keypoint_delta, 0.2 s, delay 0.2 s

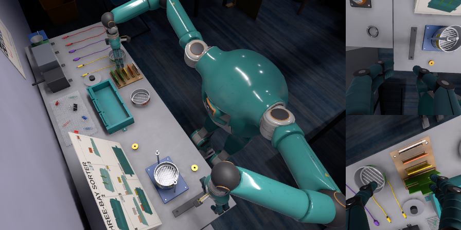R -299 900 955, 1 100 0, 21 -1 -98, 112, tips 0 -65 145, 12 64 147, -12 64 146. L 132 789 171, 0 100 0, -51 0 86, 40, tips 0 29 146, 12 -28 147, -12 -28 147. Base. Camera 1007, 0 84 54, 100 0 0

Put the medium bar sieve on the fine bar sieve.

R465518587490499494505500507t500500500i500500500m500500500 L500499500497501504502501496t500500500i500500500m500500500 B500500500
